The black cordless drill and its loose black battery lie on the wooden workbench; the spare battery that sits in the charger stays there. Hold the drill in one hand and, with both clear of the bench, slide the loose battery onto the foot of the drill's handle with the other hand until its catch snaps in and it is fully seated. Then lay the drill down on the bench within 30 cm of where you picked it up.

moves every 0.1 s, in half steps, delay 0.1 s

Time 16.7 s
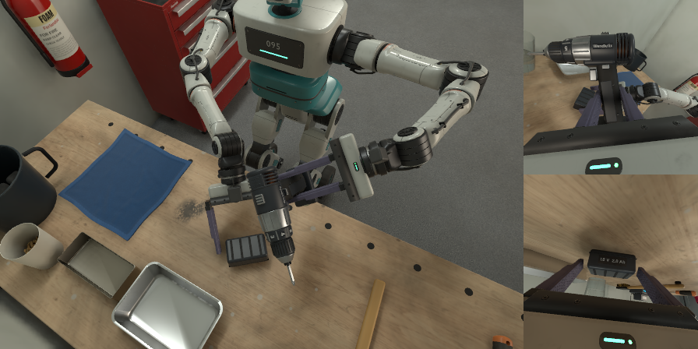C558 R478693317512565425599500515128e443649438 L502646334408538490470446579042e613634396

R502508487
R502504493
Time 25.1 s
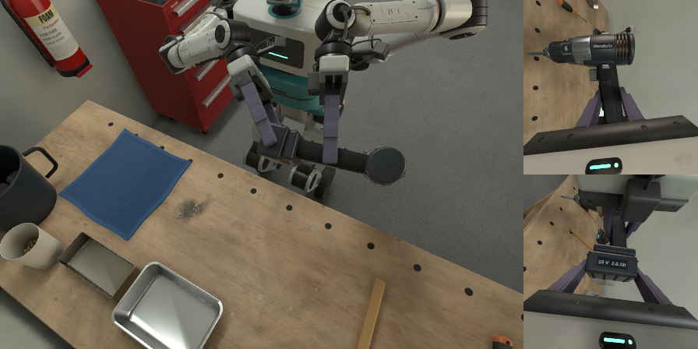C558 R502620341533534412476413457104e431637443 L525617330492547412487412454042e601598410

hold
hold
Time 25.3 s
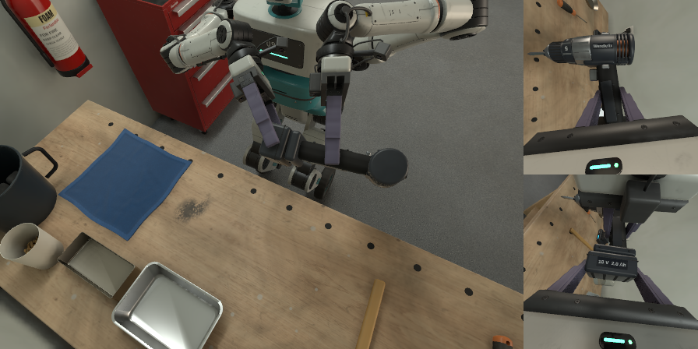C558 R502620341533534412476413457104e432636443 L525617329492547412488412454042e601599410

R539494498
hold
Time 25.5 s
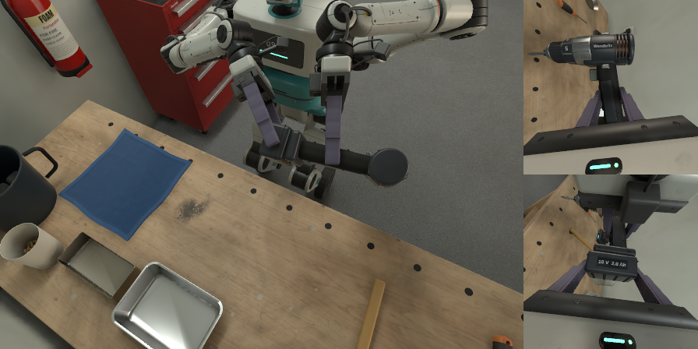C558 R503620341533534412476413457104e432636443 L525617329492547412488412454042e601598410

hold
R546492493
R552492492
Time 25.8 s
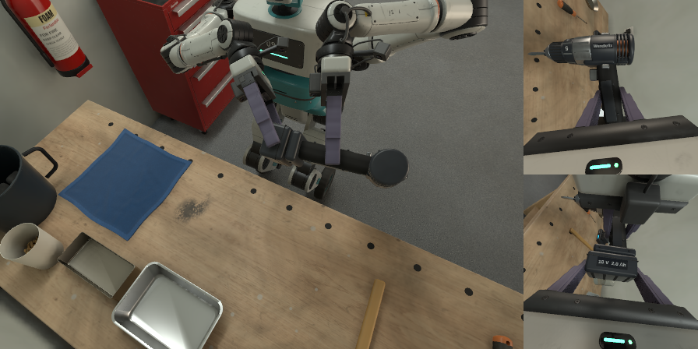C558 R503620341533534412476413457104e433636443 L525617329493547412488412454042e601598410

hold
hold
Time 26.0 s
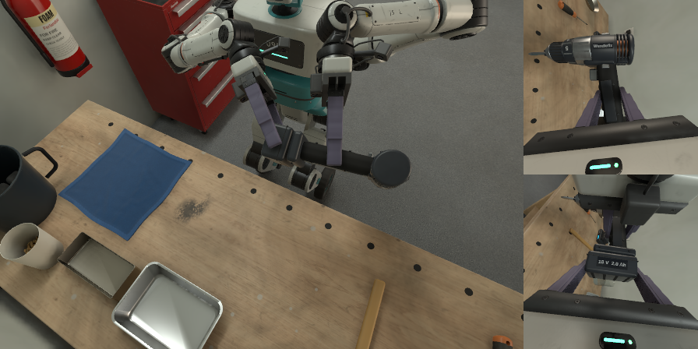C558 R503619340533534412476413457104e434636443 L526617328493547412488412454042e601598410

R545494496
hold
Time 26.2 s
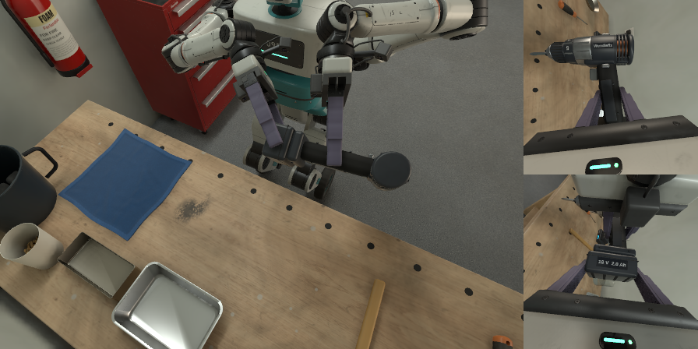C558 R504619341532534412476413457104e434636443 L526617329493547412488412454042e601599409

R539494498
R519496506
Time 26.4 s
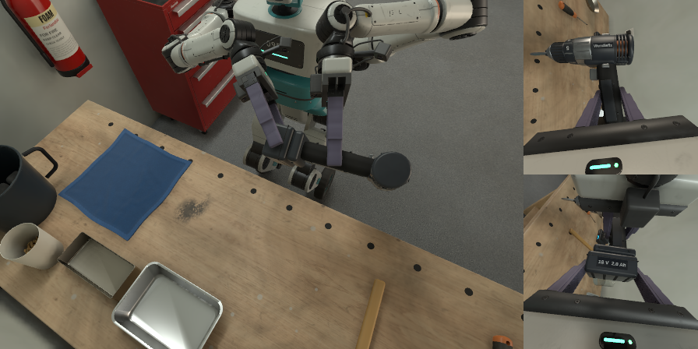C558 R504619341532534412476413457104e434636443 L526617328494547412488412454042e601598409

R495498516e479508507
R479500519e466506513
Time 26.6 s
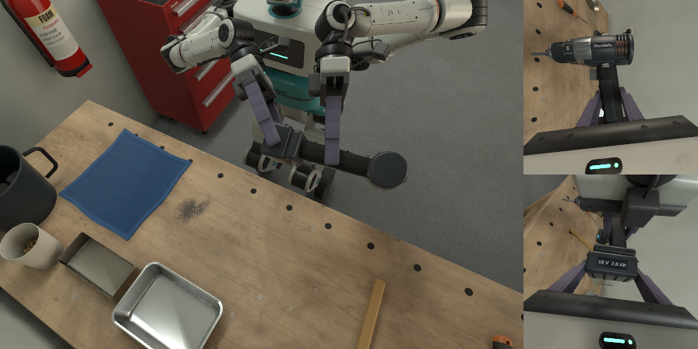C558 R502619342532534412476413458104e433636443 L524617330493547412488412454042e601598410

R472500518e466512513
R480500511
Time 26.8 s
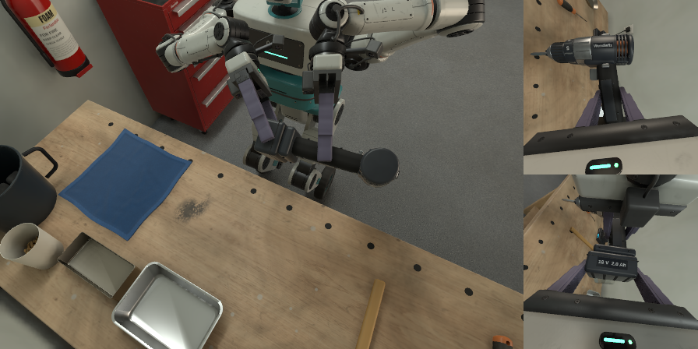C558 R500620344532533411475413458104e429636444 L522617332492547412487412454042e599597410

hold
hold
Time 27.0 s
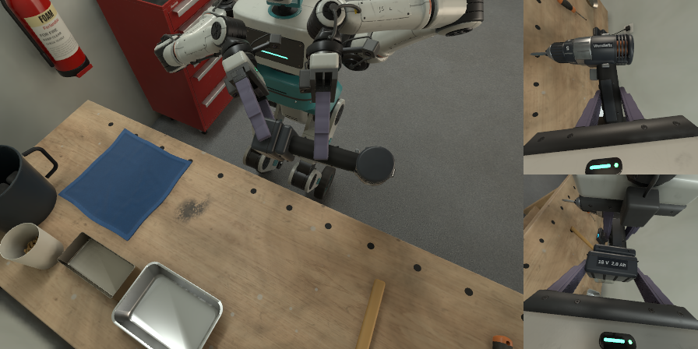C558 R499620345532533411475413458104e428637445 L521618332492547412487412454042e598596410

R490498503 L504492501
R499496503500500500500
hold
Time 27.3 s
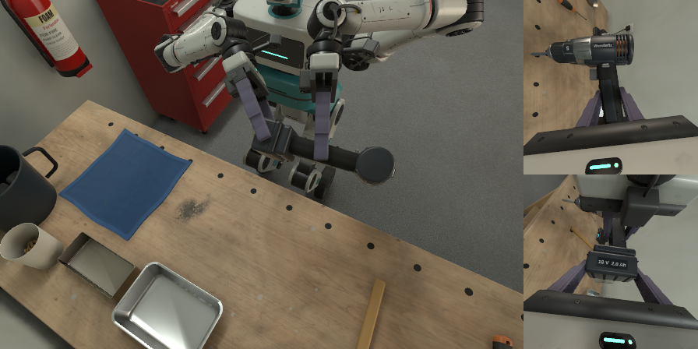C558 R499620345532533411475413458104e427637445 L521618332492547412487412454042e598596410

R499498503
R495498504497498499500
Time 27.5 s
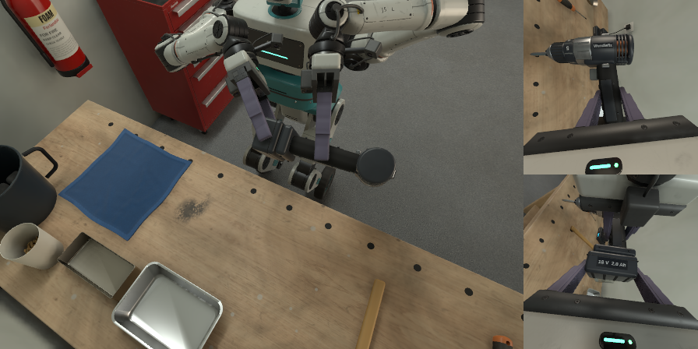C558 R499619344531534411475413458104e428636445 L521617332491548413487412454042e599597410

hold
hold
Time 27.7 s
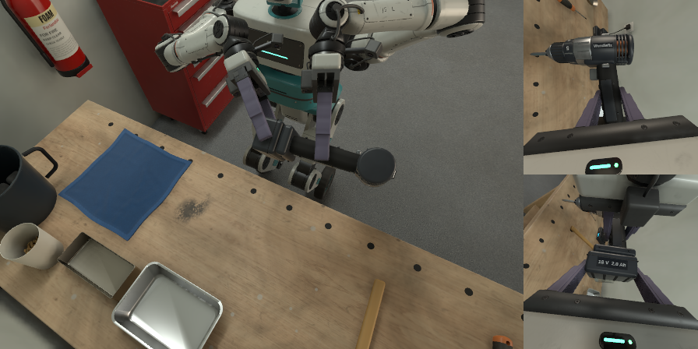C558 R499619345531534411475413458104e428636445 L521617332491547412487412454042e599597410

hold
R499496503500500500500
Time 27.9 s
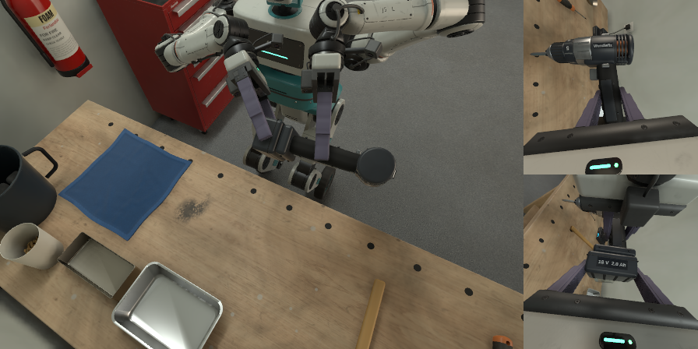C558 R499619345531533411475413458104e428636445 L521617332491547412487412454042e599597410

hold
hold
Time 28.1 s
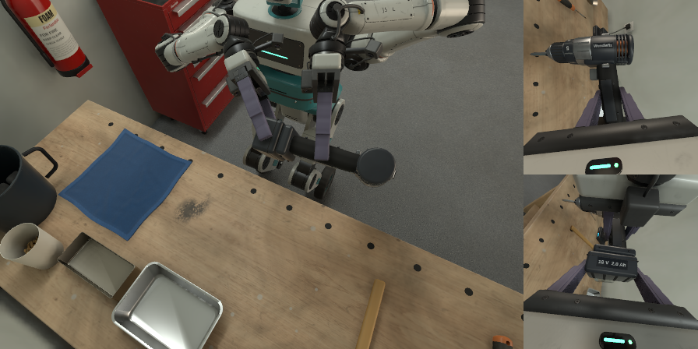C558 R499619345531534411475413458104e428636445 L521617332490548413487412454042e599597410

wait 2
R501498502
hold
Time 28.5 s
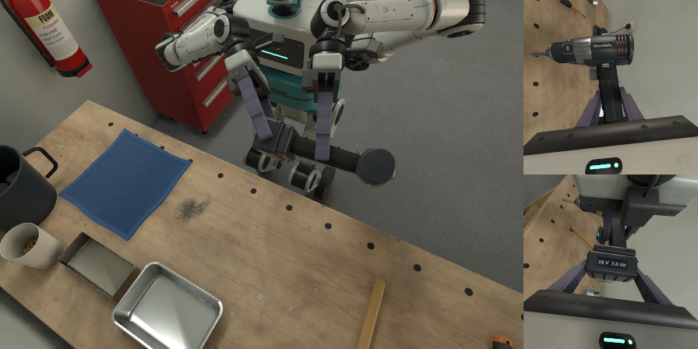C558 R499619345531534411475413458104e429636445 L521617332490548413487412454042e599597410

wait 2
R499498503500500500524
hold
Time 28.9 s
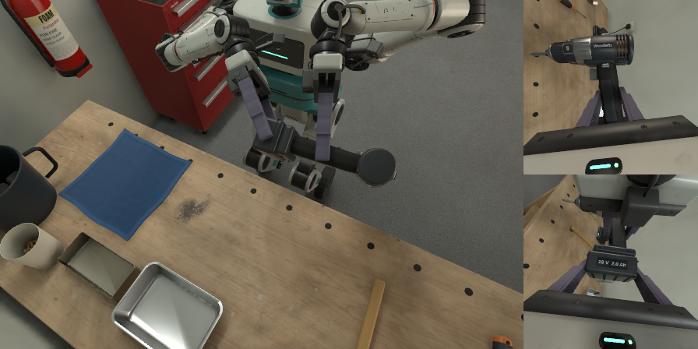C558 R500619344531534411475413458104e429636445 L521617332490548413487412454042e600597410

hold
hold
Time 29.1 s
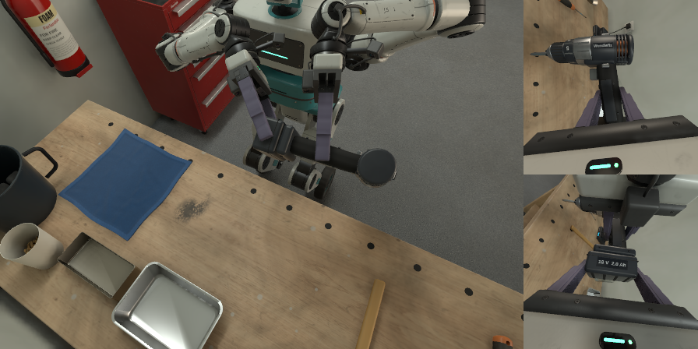C558 R499619344530534411475413458112e429636445 L521618332490548413487412454042e600597410

R500500506
R489494525497494497500
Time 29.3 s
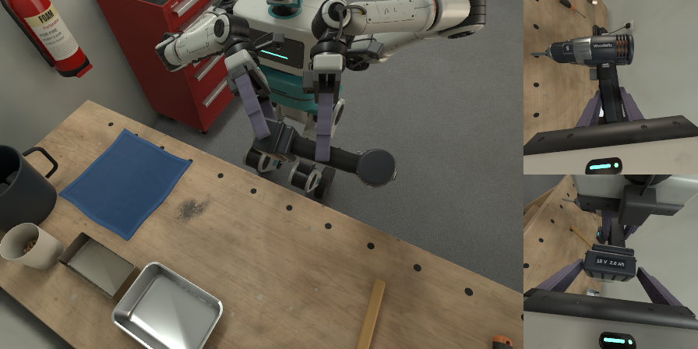C558 R499619344531534411475413458128e429636445 L521618332489548413486412454042e600598410

R472486545497492497500
R462478565499496498500 L496496501499502496500
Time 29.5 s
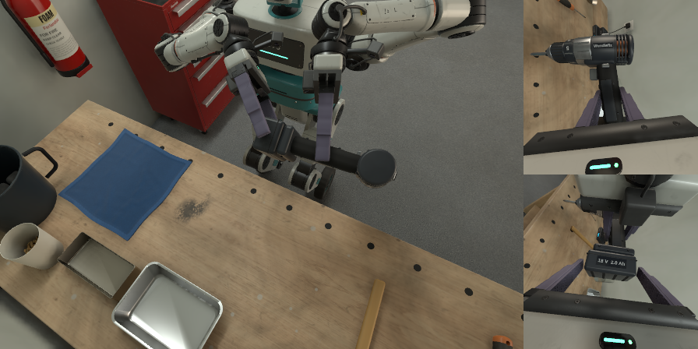C558 R499619346532533411475412458128e426637446 L521618332489548413486412454042e600598410

R467472574 L493502498498506494500
R479476559 L491512492501514489500
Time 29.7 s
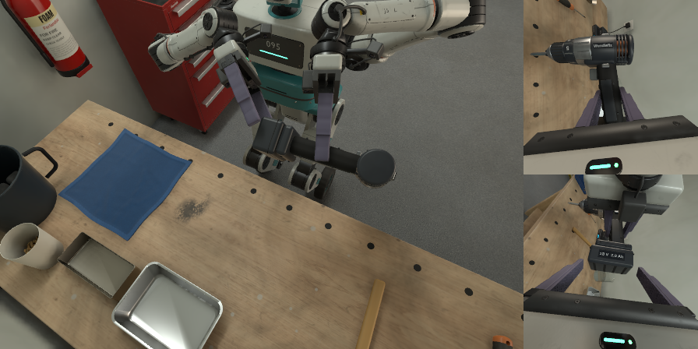C558 R494617353534532412475412459128e421638448 L521618331489548413485412454042e600598410

R488486533 L487518492501524483500
R495492516 L489518491501526479500
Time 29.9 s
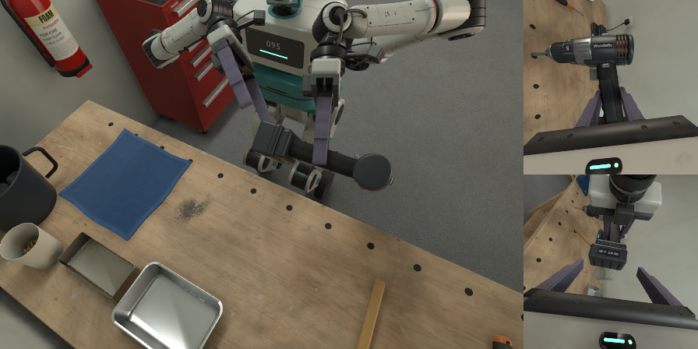C558 R492614360534532412475412459128e417637451 L520620330486549414480413454042e600599409

R495494512 L489518493501528479500
R495494512 L488518495502528480500
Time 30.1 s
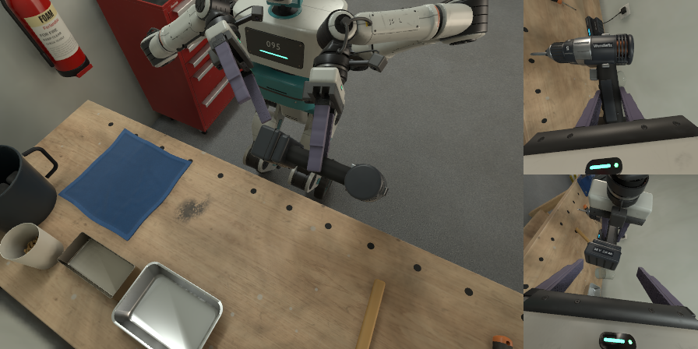C558 R491613361534532412475413458128e416636452 L518623329481551416468416456042e602601408

R499496509 L488524495503528478500
R500496506 L488526495503526478500
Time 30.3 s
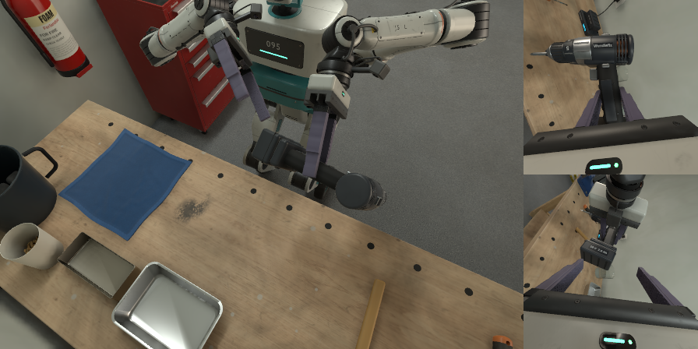C558 R490613362534532412475413458128e416636452 L517626328475554419457419460042e604603407

R498496507 L490528495501526479500
R498496507 L490530495501528479500
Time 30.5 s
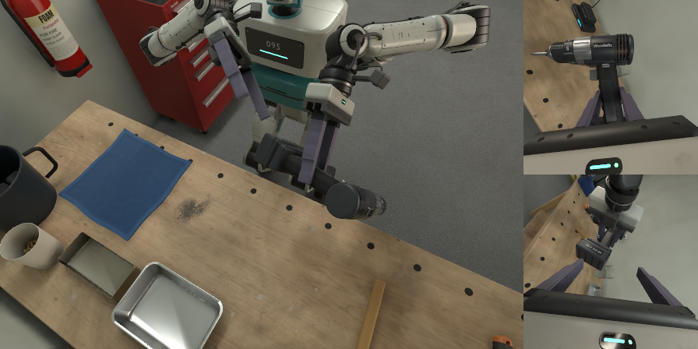C558 R490613363534533412475413458128e415636452 L516630327471557423447424463042e604605405

R498496507 L490530495501528479500
L490532495501526479500
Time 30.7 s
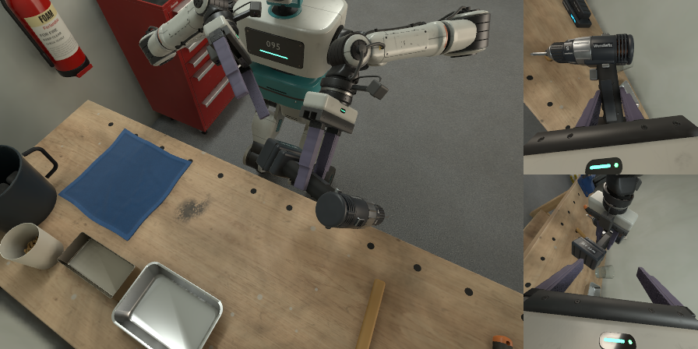C558 R490612363534532412475413458128e415636453 L514634326468561427437429469042e604607404

L490534495501528479500
R499498504 L490534495501528479500
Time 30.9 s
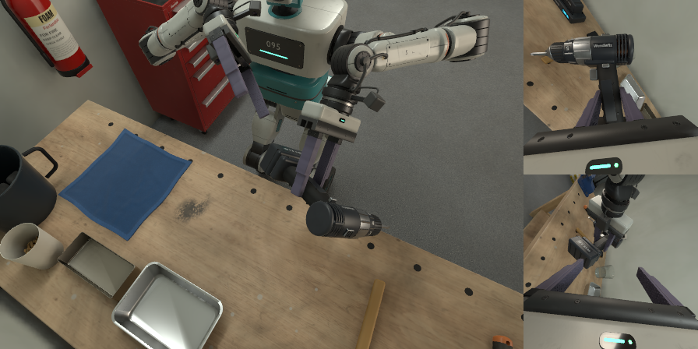C558 R490612364534532412475413458128e415636453 L513639325465564432428435475042e604608402

L492536494501526479500
R499496504 L491536497500528479500
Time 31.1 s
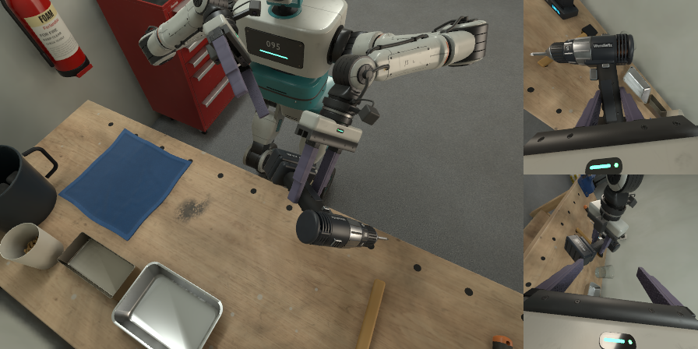C558 R490612364534533412475413458128e415636453 L512644324463568437421441483042e603610401

L492534496500528479500
R499498503 L494536494501528479500
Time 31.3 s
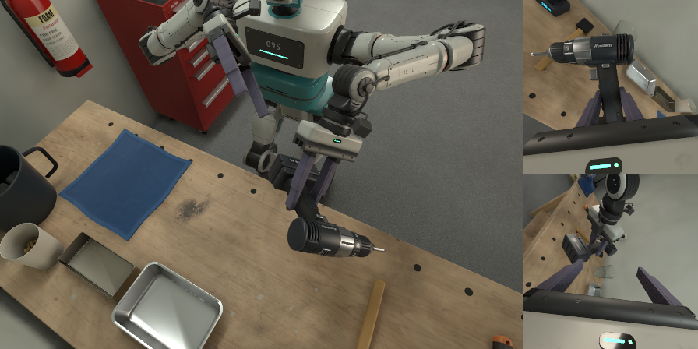C558 R490612364534533412475413458128e415636453 L511649323461572442415447491042e602611399

L492536494501528479500
L492538496500526479500
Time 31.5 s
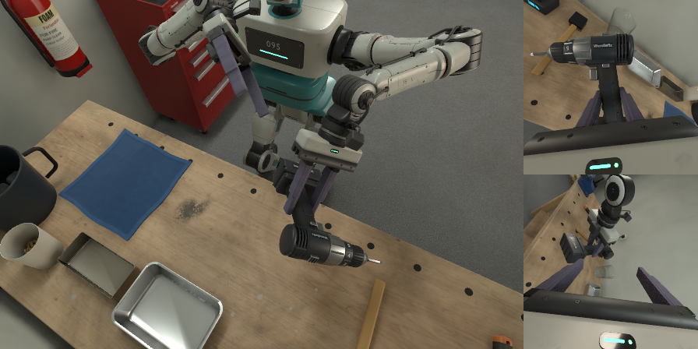C558 R490612364534533412475413458128e415636453 L510654322461576448411454500042e600612397

L494536496500526479500
L494536496501528479500
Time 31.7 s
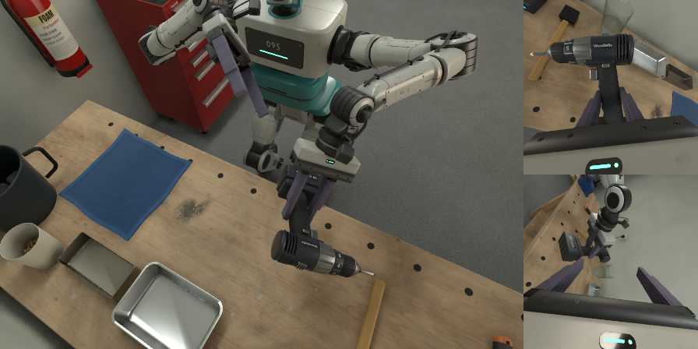C558 R490612364534533412475413458128e415636453 L509659321461580453408461509042e597613394

L496536495500528479500
L497536497498528480500
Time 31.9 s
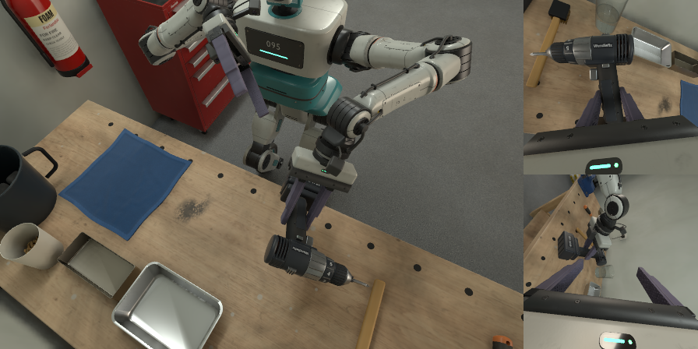C558 R490612364534533412475413458128e415636453 L508664320463583459407468519042e594614392

L497534497500526479500
L497534497500526479500
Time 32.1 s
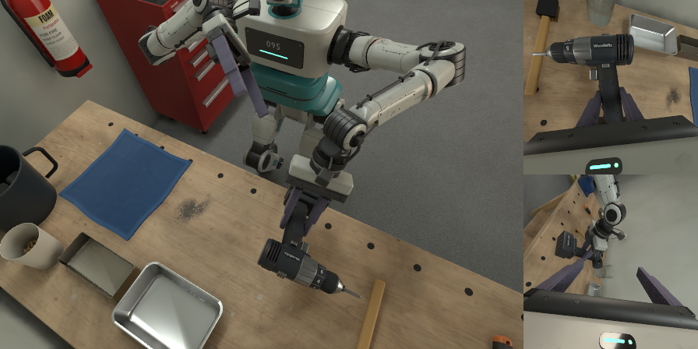C558 R490612364534533412475413458128e415636453 L508670319465586464408475530042e591616390

L496534495500528479500
L499530496500528479500
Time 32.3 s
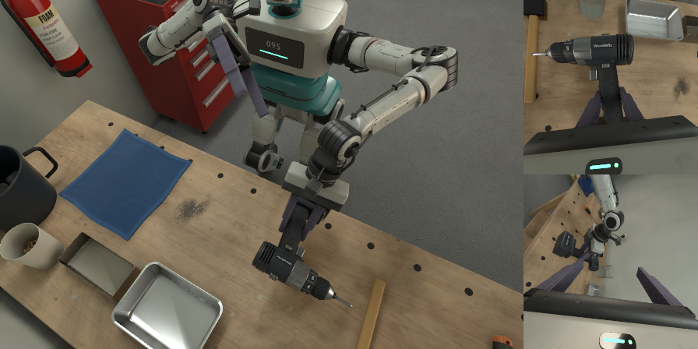C558 R490612364534533412475413458128e415636453 L507674319468589469410482539042e587617388

L499528496500526479500
L501524496498524482500
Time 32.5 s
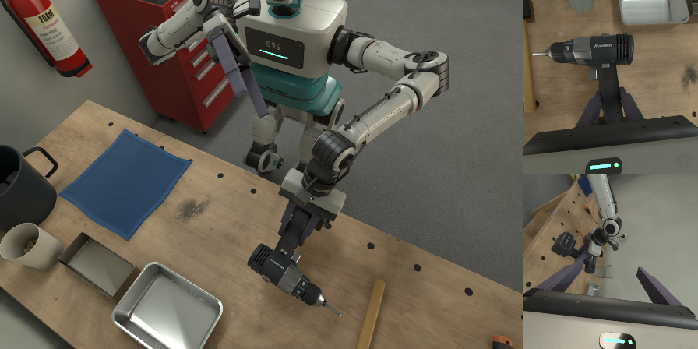C558 R490612364534533412475413458128e415636453 L507679318472592474414488549042e582618386

L501522497499522484500
L499522498498520486500
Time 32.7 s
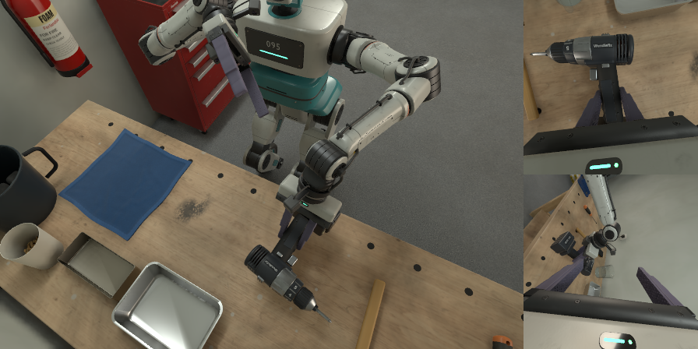C558 R490612364534533412475413458128e415636453 L507683318476594477418493558042e578620384

L499526496498516486500
L499528496497510490500
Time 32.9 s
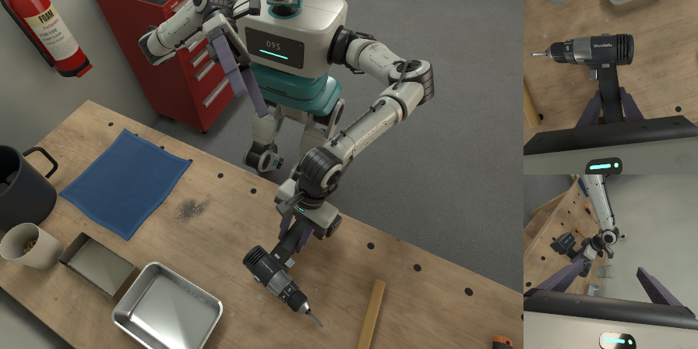C558 R490612364534533412475413458128e415636453 L507687317480596480423497564042e575621383

L499528496497504497500
L499522498
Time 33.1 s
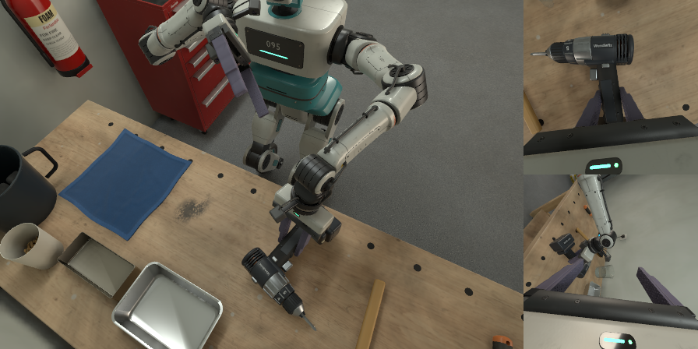C558 R490612364534533412475413458128e415636453 L506691317483597481426500567042e572623382

L500512500
L500500500
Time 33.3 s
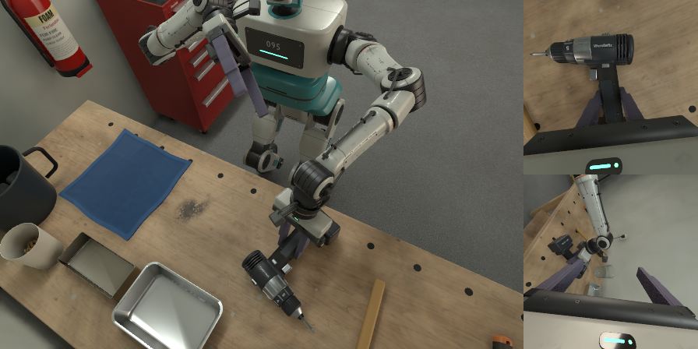C558 R490612364534533412475413458128e415636453 L506695316483597481427500568042e572624382

L500494500
hold
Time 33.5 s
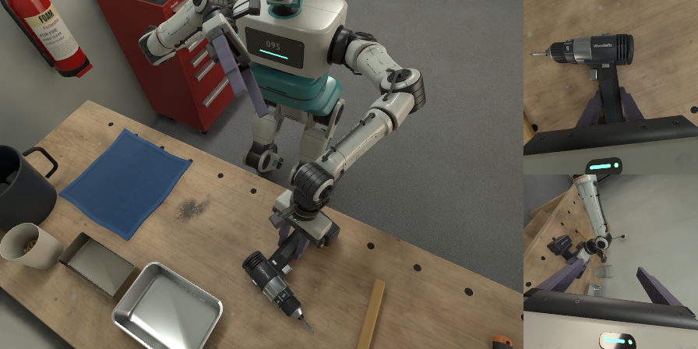C558 R490612364534533412475413458128e415636453 L506696316483597481427500568042e571625382

hold
L500498500
L500500500
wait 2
L501492502
hold
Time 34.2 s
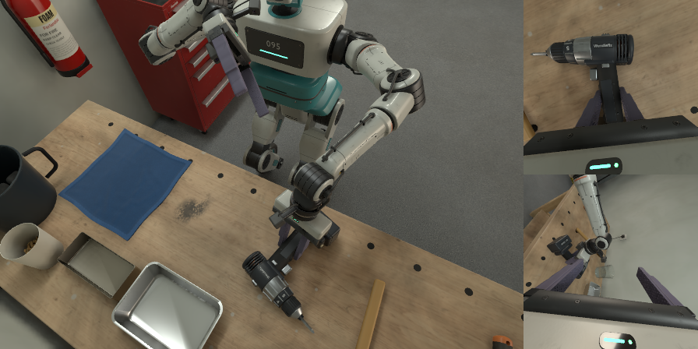C558 R490612364534532412475413458128e415636453 L506696316483597481426500568042e571625381

hold
hold
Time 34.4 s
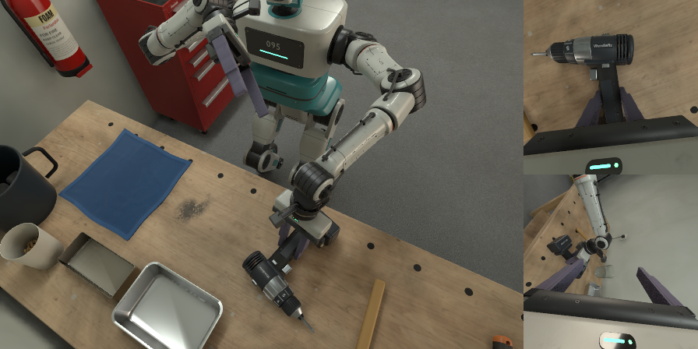C558 R490612364534533412475413458128e415636453 L506696317483597481426500568042e572625382

L501490502496498499500
hold
hold
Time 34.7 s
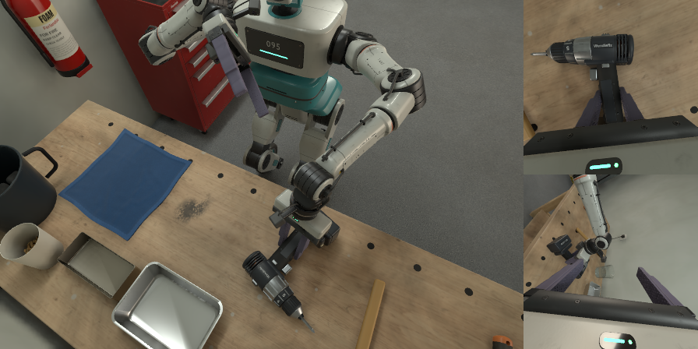C558 R490612364534533412475413458128e415636453 L506696317483597481426500567042e572624382

hold
hold
L499498498500502500533
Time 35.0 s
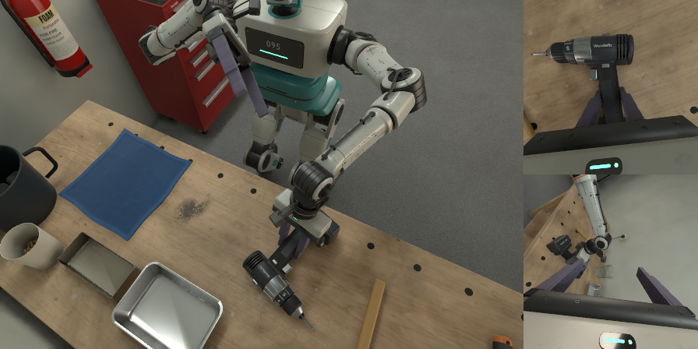C558 R490612364534533412475413458128e415636453 L506696317483597481426501567042e572624382

hold
hold
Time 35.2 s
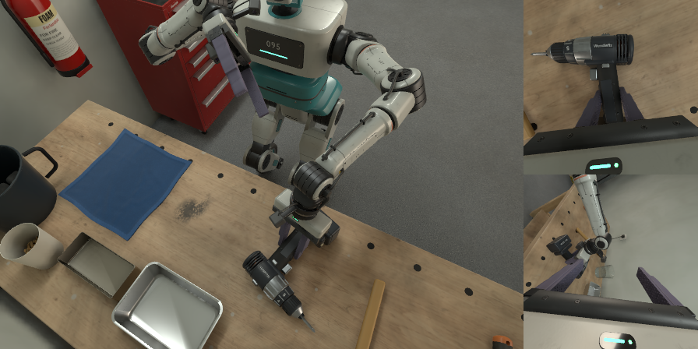C558 R490612364534532412475413458128e415636453 L506696316483597481426500567042e571625382

hold
hold
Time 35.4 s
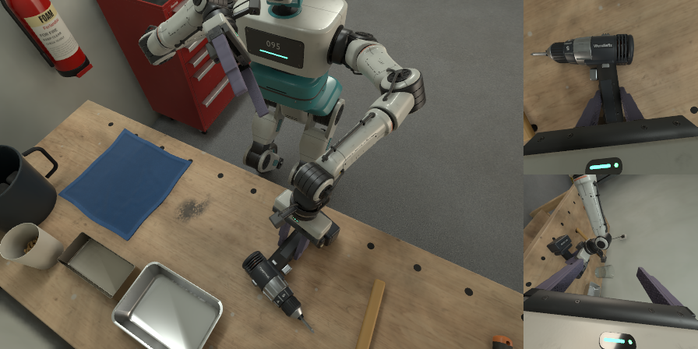C558 R490612364534532412475413458128e415636453 L506696316482597481426500568048e572625382

hold
L503492503502502499500
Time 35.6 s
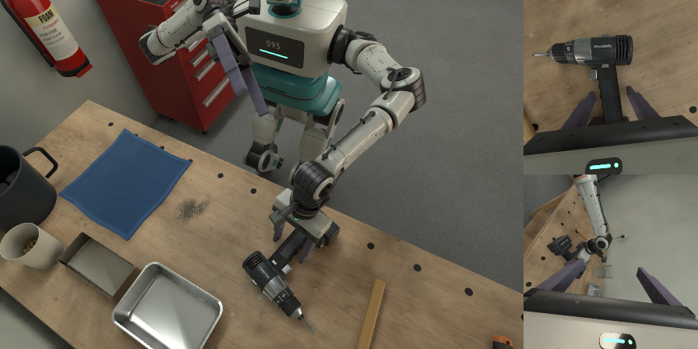C558 R490611364534532412475413458128e415636453 L506695317483597481426500568075e572624382

L507468508
L512438511
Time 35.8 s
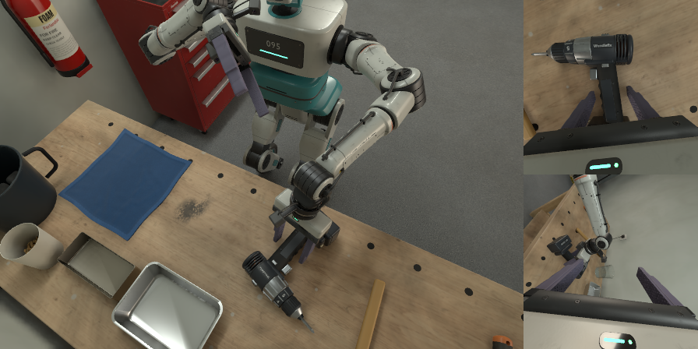C558 R490612364534532412475413458128e415636453 L506695317483597481427500568075e572624382

L514416512
L514410512
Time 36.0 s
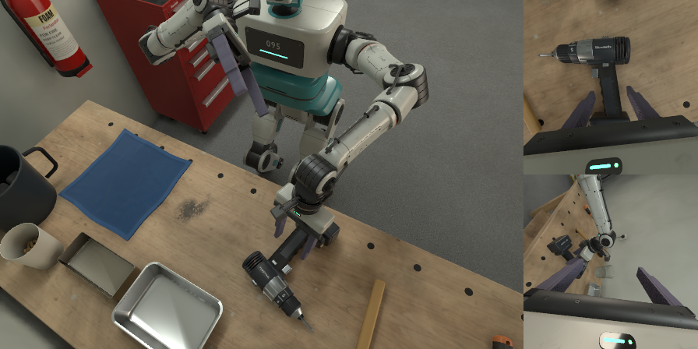C558 R490612364534532412475413458128e415636453 L507688318482597481427500568075e573621383

L511414513
L508426510
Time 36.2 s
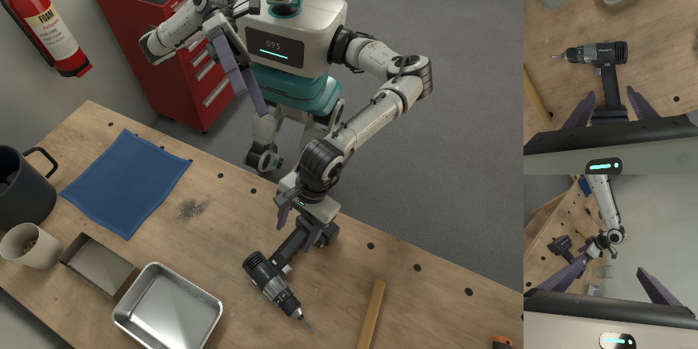C558 R490612364534532412475413458128e415636453 L509678319482597481427500568075e574618385

L506436506
L503456503
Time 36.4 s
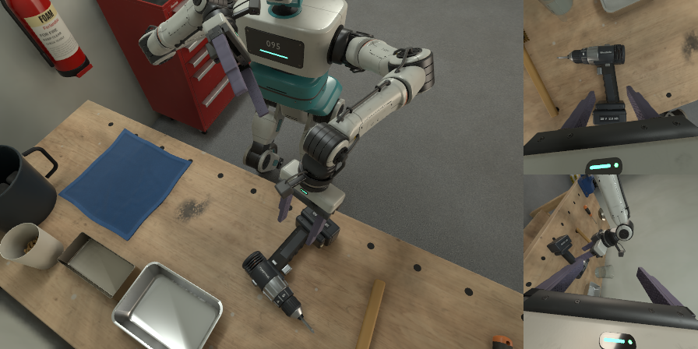C558 R490612364534532412475413458128e415636453 L510670321482597481427500568075e574615386

L501482502
hold
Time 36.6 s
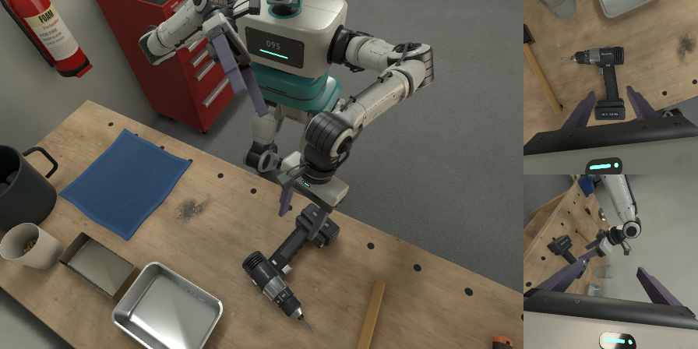C558 R490612364534532412475413458128e415636453 L510664321482597481427500568075e573613387

hold
hold
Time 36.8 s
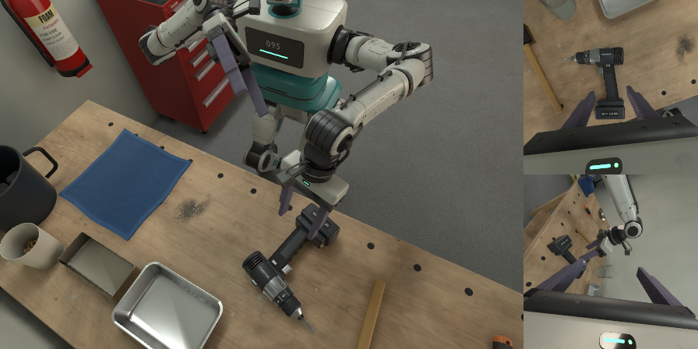C558 R490612364534532412475413458128e415636453 L510664321483597482427500568075e573613387

hold
L499504498
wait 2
